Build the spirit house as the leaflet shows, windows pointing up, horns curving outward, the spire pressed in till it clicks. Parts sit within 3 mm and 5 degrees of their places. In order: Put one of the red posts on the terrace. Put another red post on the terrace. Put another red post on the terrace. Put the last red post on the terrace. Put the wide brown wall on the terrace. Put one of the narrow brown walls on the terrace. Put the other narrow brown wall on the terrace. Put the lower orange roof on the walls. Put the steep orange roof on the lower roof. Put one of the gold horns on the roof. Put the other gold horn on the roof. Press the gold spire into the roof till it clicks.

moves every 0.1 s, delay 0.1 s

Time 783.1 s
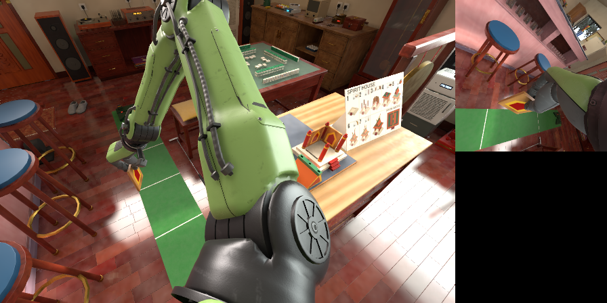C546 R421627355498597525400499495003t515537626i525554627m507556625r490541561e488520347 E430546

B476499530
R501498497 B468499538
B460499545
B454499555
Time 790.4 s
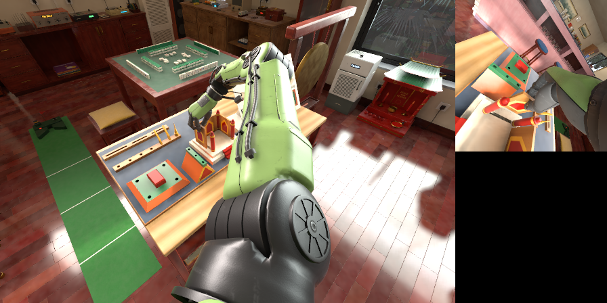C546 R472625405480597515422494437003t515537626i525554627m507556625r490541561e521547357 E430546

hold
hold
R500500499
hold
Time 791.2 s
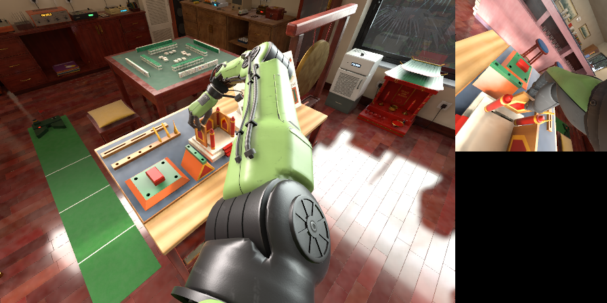C546 R474623406480597515422494437003t515537626i525554627m507556625r490541561e522547357 E430546

R507502504502501499500
R503501503502501499500
R501501501501501499500
hold
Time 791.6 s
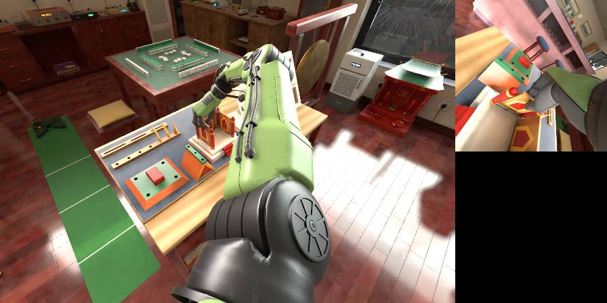C546 R476625408481597518422496438003t515537626i525554627m507556625r490541561e522548357 E430546

R499500500500500499500
hold
hold
R500499500
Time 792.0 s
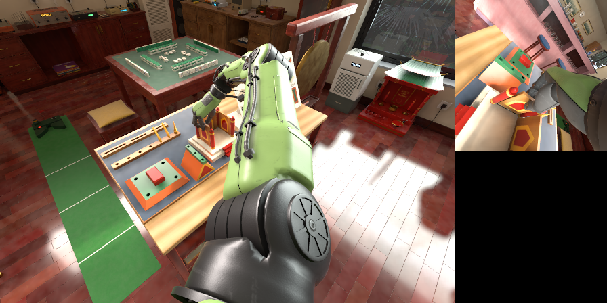C546 R476625408483597518421498438003t515537626i525554627m507556625r490541561e522548357 E430546

hold
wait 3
R500500500500500501500
R501502500501500501500
R501504500
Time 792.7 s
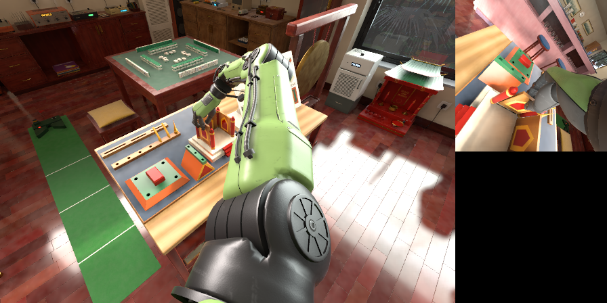C546 R476625408482597518421497438003t515537626i525554627m507556625r490541561e522548357 E430546

R500505499
R500505498
R500505499501500500500
R501505499
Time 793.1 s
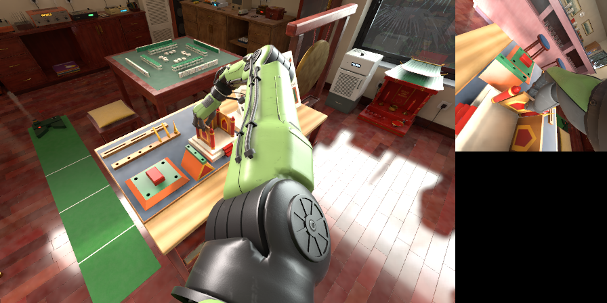C546 R476627408482596519421498438003t515537626i525554627m507556625r490541561e523548357 E430546

R501505499501500501500
R500504499
R500502500
hold
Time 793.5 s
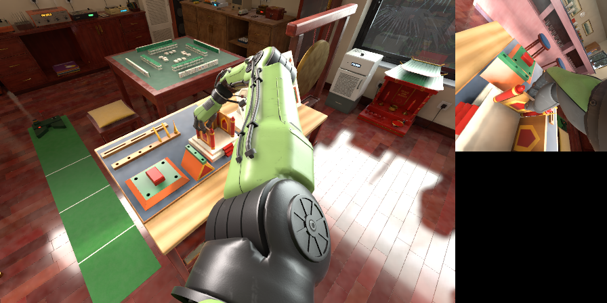C546 R476629408481596521421498439003t515537626i525554627m507556625r490541561e524549356 E430546

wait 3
Rt501505499i499498500m500499500
Rt501500500i500499500m500499500
Rt500498500i500501500m500501500
Rt500497500i501506501m500503500
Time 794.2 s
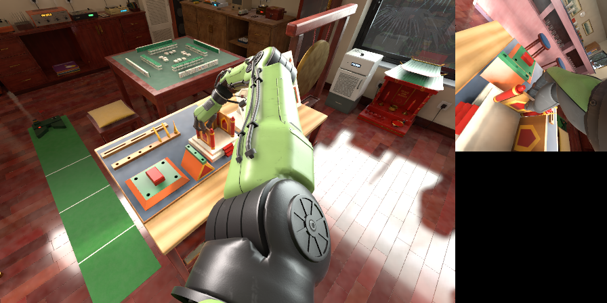C546 R476629408481596521421498439004t515536626i525554627m507556626r490541561e524549357 E430546

Rt500497500i501507501m500505500
Rt500494499i500512500m500508500r500500501
Rt500488499i500517499m500515500r500499503
Rt500482499i500521498m500521500r500499504
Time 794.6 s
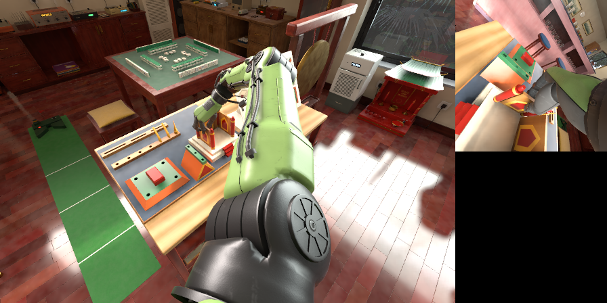C546 R476629408481596521421498439013t515532626i525558628m507561626r490541561e524549356 E430546

Rt500478499i499523498m500525499
Rt500476499i499525499m500525499r500500502
Rm500515500
Rm500506500r500500501
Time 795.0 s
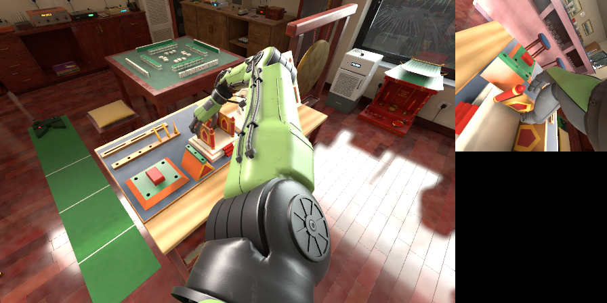C546 R476629408481596521421498439072t515504625i524590626m507593625r490540565e524549357 E430546

Ri500502500
hold
hold
hold
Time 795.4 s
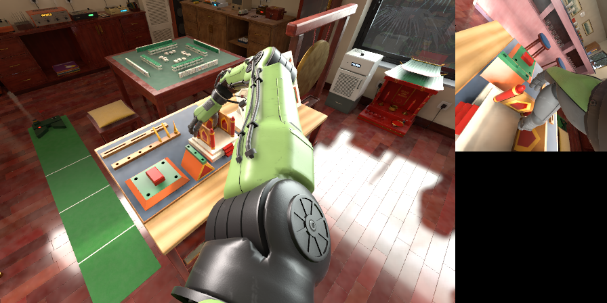C546 R476629408481596521421498439082t515499624i524595625m507595625r490540566e524549357 E430546

R500494500499500500500
R500485500497499500500
R499478499495499501500
R498477497493500501500
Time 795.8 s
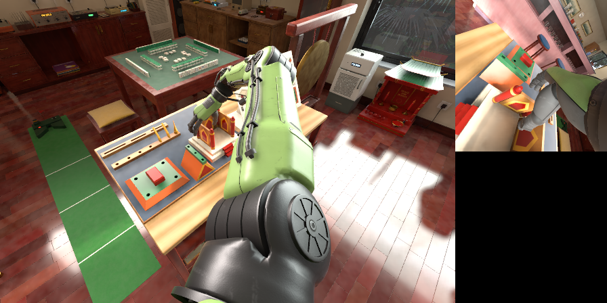C546 R476627408481596519421497438082t515498624i524595626m507595625r490540566e523549357 E430546

R493480492489504501500
R486486485485510501500
R476494480481517500500
R465502477480522499500
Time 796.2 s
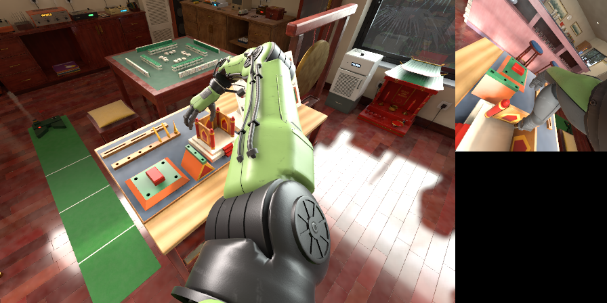C546 R473618404480598505418486445082t515498624i524595626m507595625r490540566e522547357 E430546

R457509475481525498500
R453514474483528497500
R454516474486528497500
R457516474489527497500
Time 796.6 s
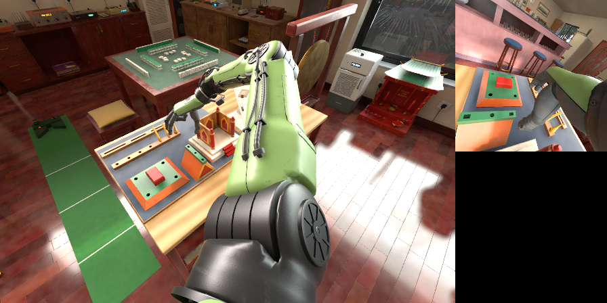C546 R456622393482597484404479484082t515499624i524595626m507595625r490540566e524546356 E430546

R462516475491527498500
R467514475493526499500
R473512475496524500500
R479511474497523500500
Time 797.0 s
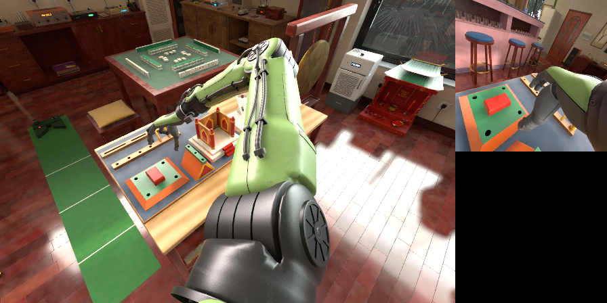C546 R438628380477595478406484529082t515499624i524595626m507595625r490540566e523544356 E430546

R485508474498523501500
R490505475500522501500
R495503477501520501500
R500501479502518501500
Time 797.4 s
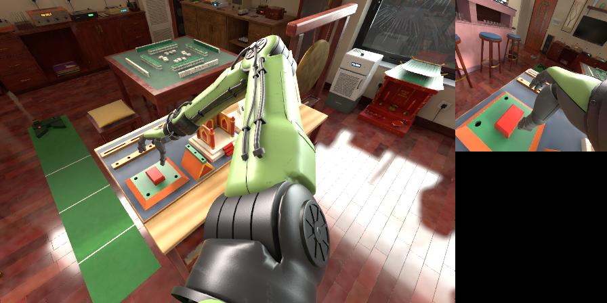C546 R432631370470594484419484556082t515499624i524595626m507595625r490540566e522543356 E430546

R503499484502514501500
R504498489502510501500
R503499494501506501500
R501500497
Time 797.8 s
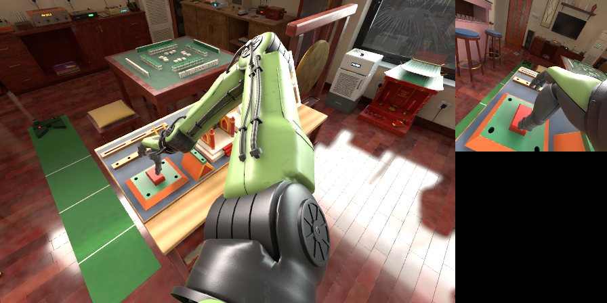C546 R433631364466594493433481572082t515499624i524595626m507595625r490540566e520542356 E430546

hold
hold
hold
R499505500e500506500
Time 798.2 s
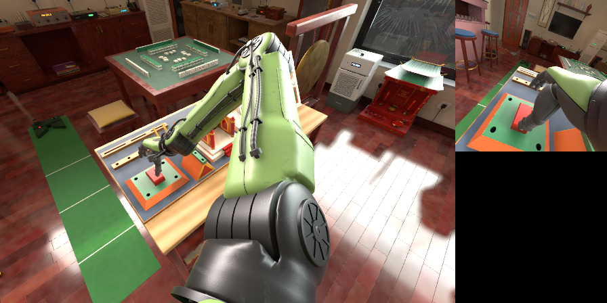C546 R433631363466594494435481573082t515499624i524595626m507595625r490540566e520543356 E430546

R499513500e500514500
R499519500e499519500
R499518500e499517500
R500512500e499511500
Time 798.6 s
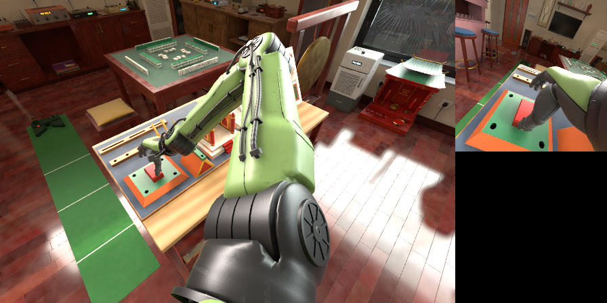C546 R433631363466594494435481573082t515499624i524595626m507595625r490540566e520541356 E430546

hold
hold
hold
R500500500
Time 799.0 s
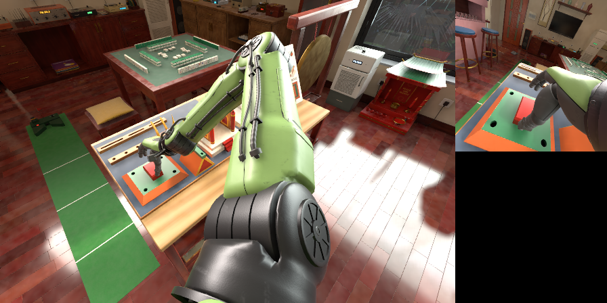C546 R433631363466594494434481573082t515499624i524595626m507595625r490540566e520542356 E430546

hold
R500501500499499499500
R500505501497498498500
R499511502494497496500
R498516502492497494500
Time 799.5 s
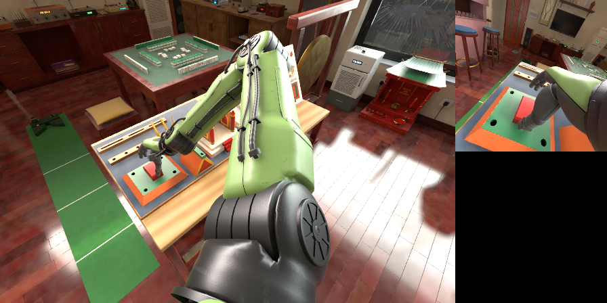C546 R433632363467594491433483572082t515499624i524595626m507595625r490540566e519542356 E430546

R498516502492498492500
R498513501495500492500
R499509499498501494500
R500505499
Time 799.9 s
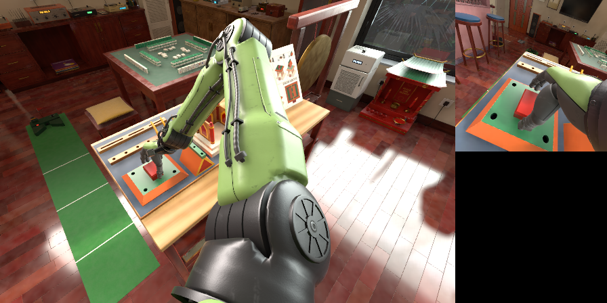C546 R433638363477595481430498572082t515499624i524595626m507595625r490540566e507536356 E430546

hold
hold
hold
hold
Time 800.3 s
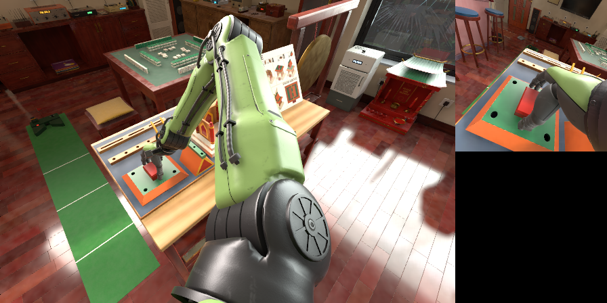C546 R433640363479596480431500572082t515499624i524595626m507595625r490540566e503535355 E430546

Rt500505500i500497500m500497500
Rt500507500i500496500m500495500
Rt500507500i500496500m500495500
Rt500506500i500496500m500495500
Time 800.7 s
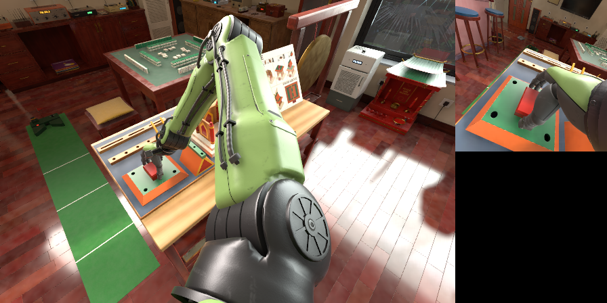C546 R433640363480596480431500572075t515502624i524592626m507593625r490540566e504535355 E430546

Rt500506500i500495500m500495500
Rt500506500m500495500
Rt500500501i500495500m500499500
Rt500504500i500499500m500499500
Rt501509500i500497500m500497500r500500498
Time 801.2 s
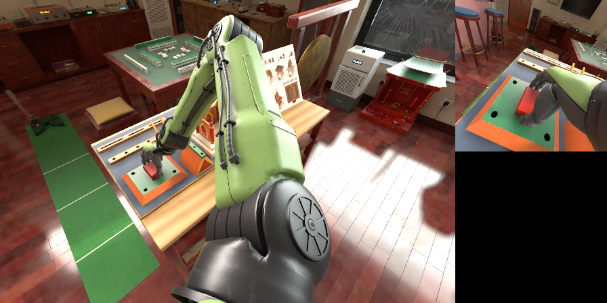C546 R433640363480596480431500572065t515507624i524587625m507588625r490540566e504535355 E430546

Rt501515499i499496500m499495499r500500497
Rt501513499m499494499
Ri499494500m500493499r500500497
Rr500500497
hold
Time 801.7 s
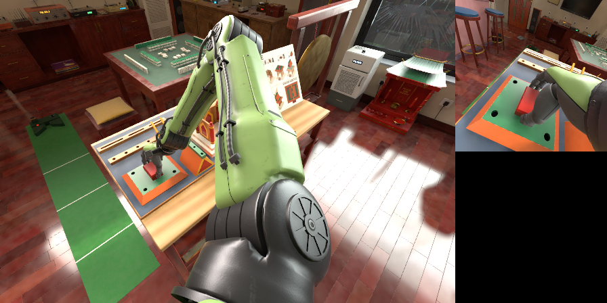C546 R433640363480596481431500572064t515509624i523588625m506588625r490540563e504535355 E430546

Rr500500497
hold
R500496500t500512499i500494500r500501497e499496500
R500490500e499490500
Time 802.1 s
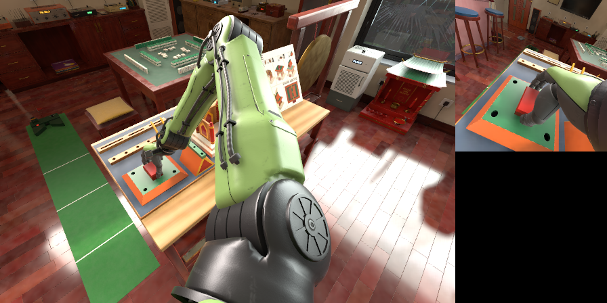C546 R433640363479596480431500572064t515509624i523588625m507587625r490540559e504535355 E430546

R500483499e499483500
R500476499r500501499e503480500
R500471499e507479501
R501470500e507479501
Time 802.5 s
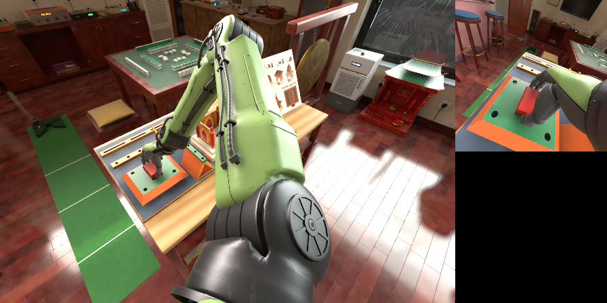C546 R433639363479596481430499572064t515509624i524587625m507587625r490542557e505535355 E430546

R501472500r499501499e504478500
R501476500e500478500
R501475499e500478500
R500475499e500478500
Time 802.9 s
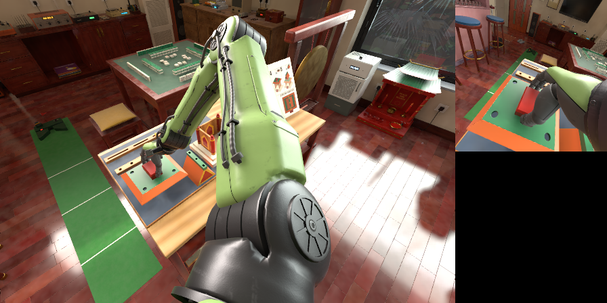C546 R433639363478596481430499572064t515509624i524587625m507587625r489543556e505537355 E430546

R501474500e500478500
R501475500e500478500
R501479500e497477500
R501486499e493480499
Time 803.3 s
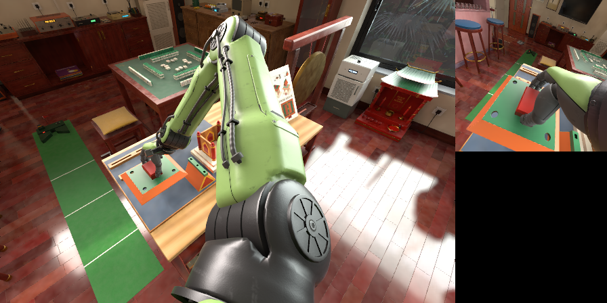C546 R433639363478596481430499572064t515509624i524587625m507587625r489543556e505537355 E430546

R500493499
hold
hold
hold
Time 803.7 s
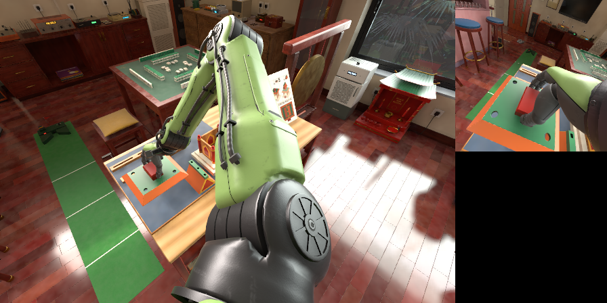C546 R433640363479596480431500572064t515509624i524587625m507587625r489543556e504535355 E430546

hold
R500499509
R501499521
R503498534
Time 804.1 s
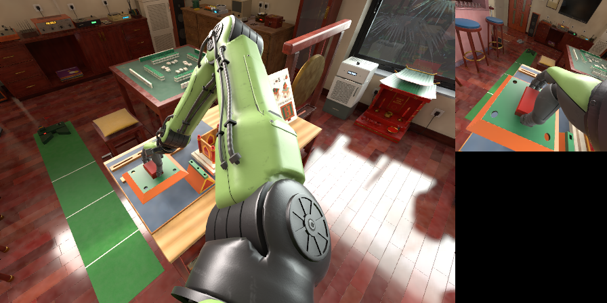C546 R433640366479596481431500572064t515509624i524587625m507587625r489543556e504535356 E430546

R507496544500500499500
R512494551
R518491555499500499500
R525488555498499500500
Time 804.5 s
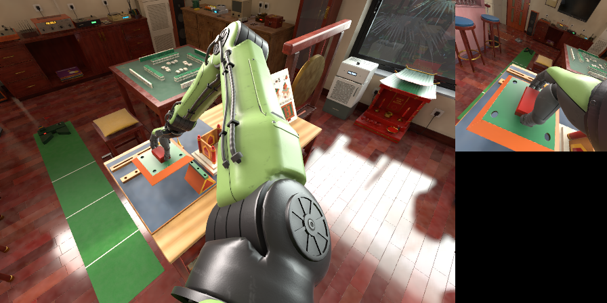C546 R437638386481596480431501572064t515509624i524587625m507587625r489543556e507538356 E430546

R532486552498499500500
R539486547498499500500
R544486541498498500500
R549486535498498501500
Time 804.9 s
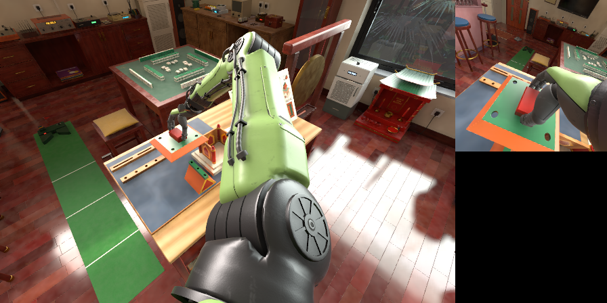C546 R454632409481595475429504570064t515509624i524587625m507587625r489543556e516544357 E430546

R552487528497498501500
R553491520497498501500
R551495514498499501500
R544501508499499501500
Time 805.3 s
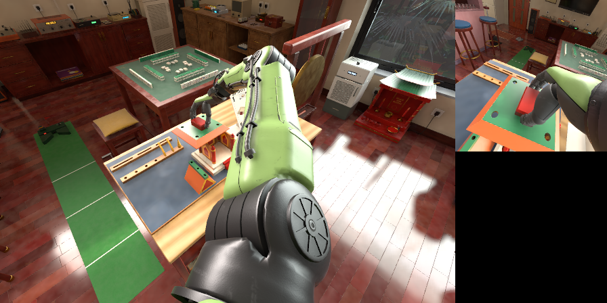C546 R477628419480594471427505568064t514509624i524587625m507587625r489543556e525550356 E430546

R534506502
R520512499501501500500
R508516498503502499500
R501516498503502499500
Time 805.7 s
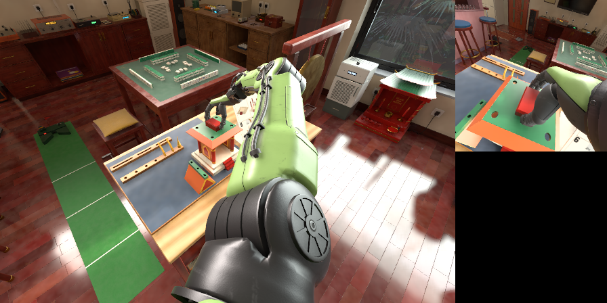C546 R487633420479594473427504569064t514509624i524587625m507587625r489543556e530555355 E430546

R499512498503502499500
R500506499
hold
hold
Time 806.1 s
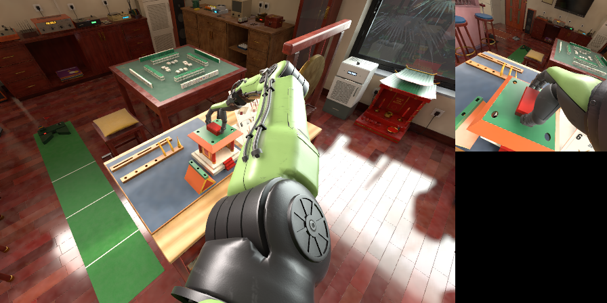C546 R487637419480595476429503570064t514509624i524587625m507587625r489543556e531556355 E430546

Rt502512500
hold
hold
R500501499
R501503499500501501500
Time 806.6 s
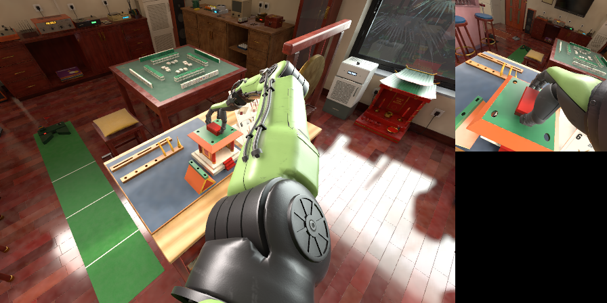C546 R487637419480595476429503570064t515509624i524587625m507587625r489543556e531556355 E430546

R502504498500502502500
R501504498500502503500
R501503499
R501502499
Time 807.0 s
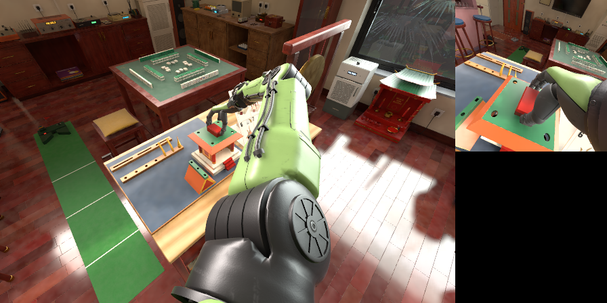C546 R487639419476594476430501572064t515509624i524587625m507587625r489543556e534557354 E430546

R500503500501500500500
R499504499502500499500
R499504499502500498500
R499504499502500498500
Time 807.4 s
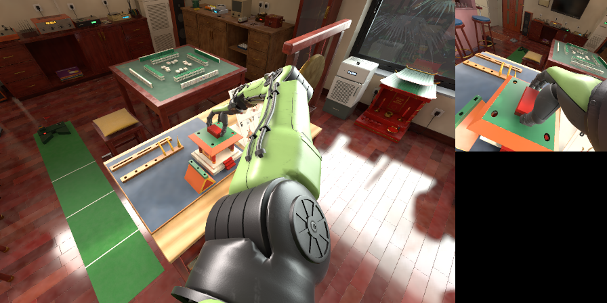C546 R487640419477595478431500572064t515509624i524587625m507587625r489543556e534558354 E430546

R499505499t500512499
R499505499502501499500
hold
hold
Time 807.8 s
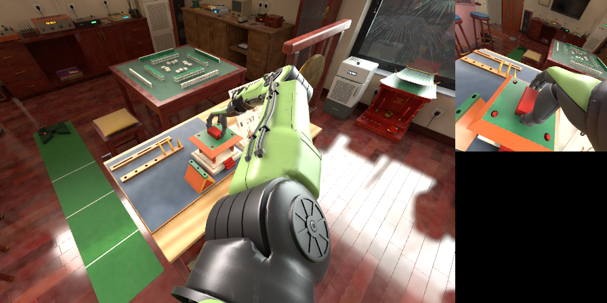C546 R487643419479596481431499573064t515509624i524587625m507587625r489543556e534558354 E430546

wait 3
R500501500t500509500i500496500m500496500
Rt500502500i500499500m500499500
Rt500499500i500501500m500501500
Rt500498500i500502500m500502500
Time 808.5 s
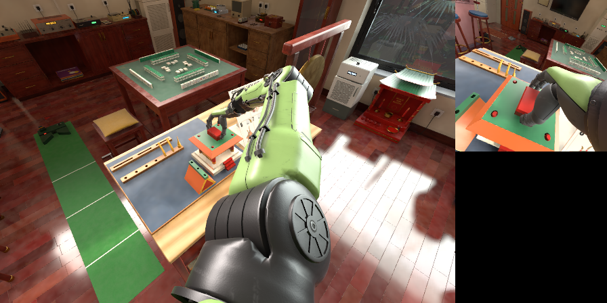C546 R487643419479596481431499573065t515508624i524588625m507588625r489543556e534558354 E430546

Rt500497500i500503500m500503500
Rt500495500i500504500m500504500
Rt500492500i500506500m500506500r500498505
Ri500504500m500504500r501497506
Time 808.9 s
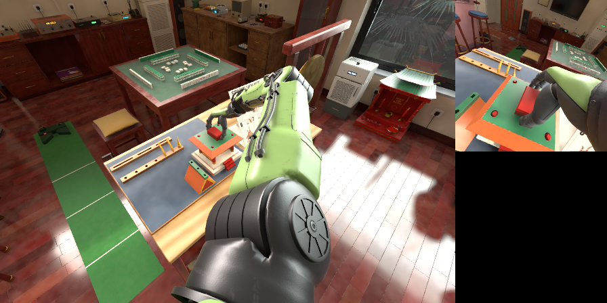C546 R487643419479596481431499573076t515503624i524593625m507593625r489542557e534558354 E430546

Rr501498508
hold
Rr500500504
hold
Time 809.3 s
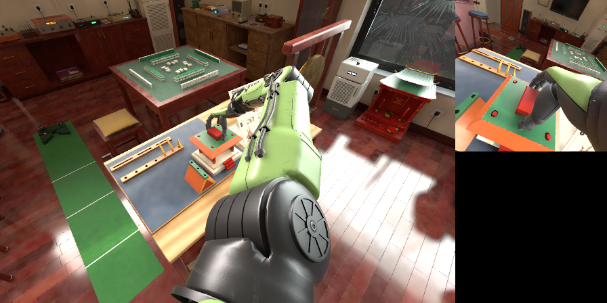C546 R487643419479596481431499573081t515499624i524595625m507595625r490540564e534558354 E430546

hold
R500492500497498500500t500506500i500495500m499495500
R499485501495496501500t500513500i500488500m499488500
R498482499496494501500i500488500m500488500
R497483496497491501500t500512500i500488500m500488500
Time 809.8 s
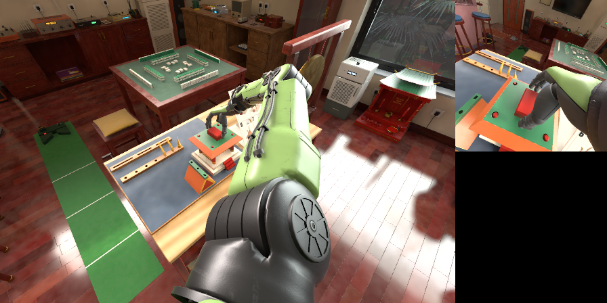C546 R487639419479595477429501571071t515504624i524590625m506590625r490540566e533557355 E430546

R494487490500485500500t500511500i500488500m500488500
R491493483504479500500t500510500i500488500m500488500
R489498478507474500500t500508500i500495500m500495500
R488501476509470501500t500502500i500497500m500496500
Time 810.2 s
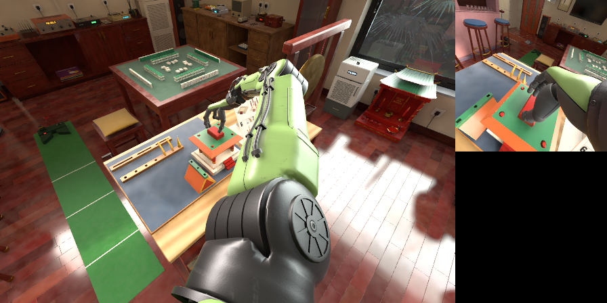C546 R485634415484595474416501554040t515518624i524574625m506574625r490540566e531555355 E430546

R488504475510469502500t500503500
R488506475511469503500i500497500m500497500
R489507475511469504500i500499500m500499500
R490508475512470505500
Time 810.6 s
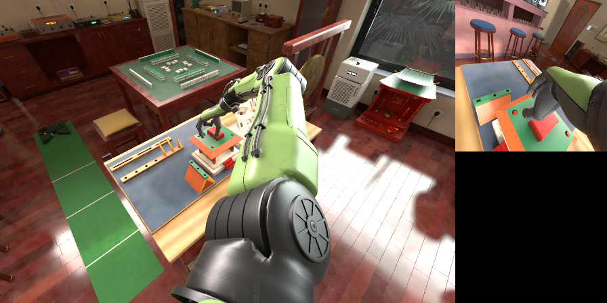C546 R480636404491598483401493511033t515523624i524571625m506570625r490540566e530554355 E430546

R490510475513471507500m500501500
R490511474513471508500
R490512474514472509500
R490513475515473510500
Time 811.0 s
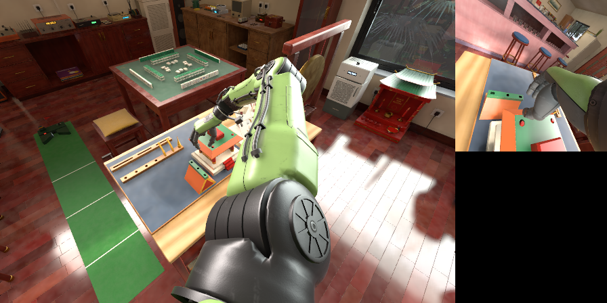C546 R476640394486599497407486466032t515523624i524570625m506570625r490540566e530554356 E430546

R491513475515476510500
R492513477514480509500
R494513482511486507500
R496512489508492504500
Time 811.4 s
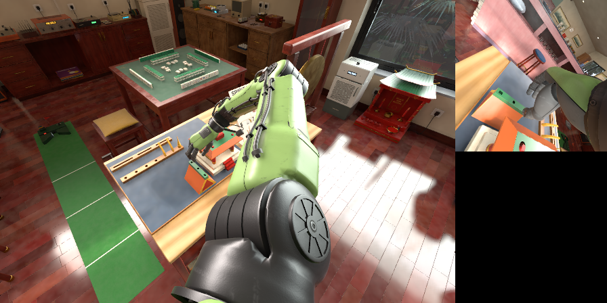C546 R471646384471595511428486432032t515523624i524570625m506570625r490540566e531555355 E430546

R498507495504496502500
hold
hold
hold
